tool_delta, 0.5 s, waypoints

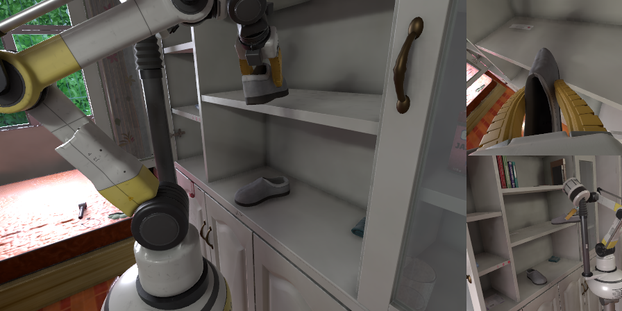R 89 55 730, 24 65 72, 95 1 -32, 45. Camera 603, -2 34 94, 100 6 0

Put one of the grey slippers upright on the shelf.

R584651600472502529492
